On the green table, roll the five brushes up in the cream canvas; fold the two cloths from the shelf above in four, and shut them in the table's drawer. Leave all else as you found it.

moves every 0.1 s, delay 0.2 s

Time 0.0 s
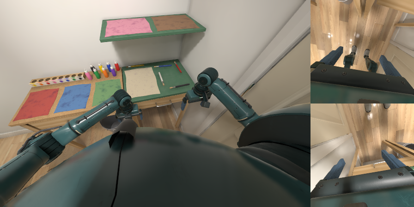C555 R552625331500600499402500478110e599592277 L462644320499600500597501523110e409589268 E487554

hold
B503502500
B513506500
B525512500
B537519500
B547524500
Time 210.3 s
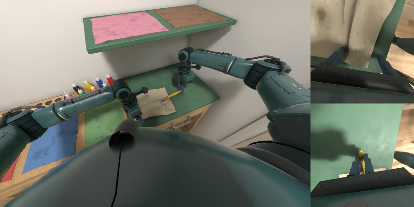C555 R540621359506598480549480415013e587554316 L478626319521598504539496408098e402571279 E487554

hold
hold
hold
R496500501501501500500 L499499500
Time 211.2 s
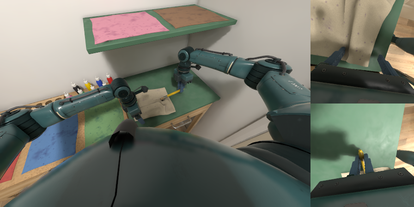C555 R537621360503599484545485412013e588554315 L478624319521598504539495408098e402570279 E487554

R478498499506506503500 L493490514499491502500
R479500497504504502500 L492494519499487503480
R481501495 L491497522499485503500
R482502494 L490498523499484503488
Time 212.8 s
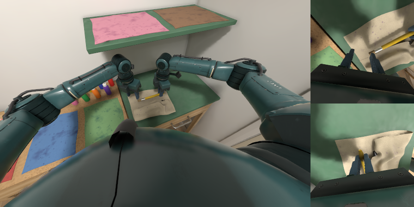C555 R506622352496600498536499407013e575558319 L467617345504600505594498466047e413565289 E487554

R497504499 L501502501498483500500
R497505498 L502502501499483500497
R497504499 L502502501498483500500
R498504499 L502501502498483500500
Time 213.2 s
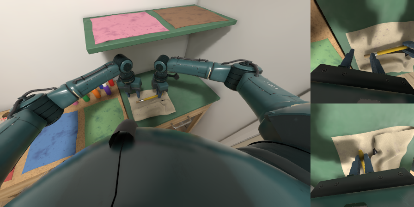C555 R504624352496600497536499407013e573559319 L468618346503600504600498494047e415565289 E487554

R499503500 L502501502498483500500
R499503500 L502502502499483501500
L502502502499484501500
R500502500 L502502501498485500500
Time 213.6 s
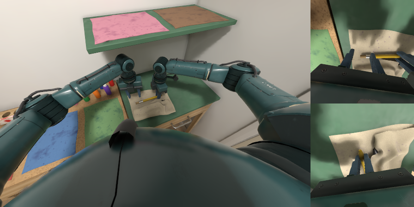C555 R503626351496600498536499407013e572560319 L469618346502600502598498519044e418566290 E487554

L502501501499489500500
L501501501500493500500
L500500500500496500500
L500500500
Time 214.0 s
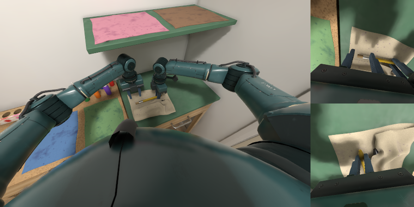C555 R503626351495600498536499407013e572560319 L470619347501600501593499537044e420567290 E487554

hold
hold
R500500500500500500492 L500501500
R500500500500500500510
R500500500500500500504 L500503500
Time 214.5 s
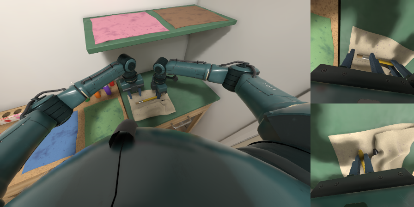C555 R503626351495600497536499407013e572560319 L470619347501600500592499540044e420567290 E487554

R500500500500500500506 L500504501500501500500
R500498500 L501505501
R500496500 L501505500500501500500
R500493501 L501505500
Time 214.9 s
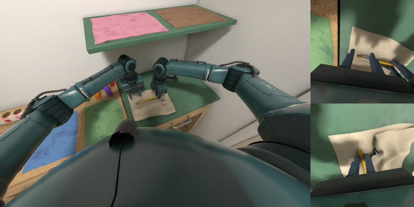C555 R503626351495600497536499407019e572560319 L470620347501600500592499539044e420568290 E487554

R499491502 L501505500500501500500
R498491504e498492503 L501505500
R497492506500500500497 L501505500
R495495511 L501505500500501500500
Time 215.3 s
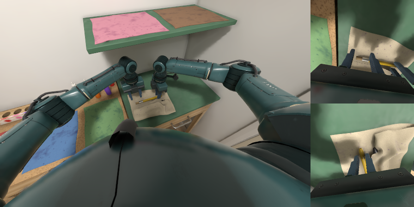C555 R503624351495600497536499407019e573559320 L470622347501600500592499538044e421568290 E487554

R492499515 L501505501
R492504514501499500500 L501505501500501501500
R495507510 L501505500
R498509505501500500497 L501505500500501500500
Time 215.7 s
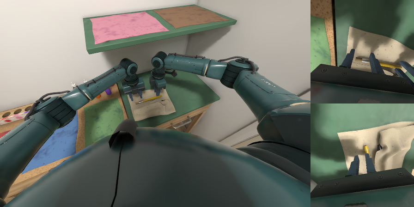C555 R501622356495600497536499407019e569557321 L470624347501600500593499537044e422569290 E487554

R499509503 L500505501
R499507502
R499505501 L500502500
hold
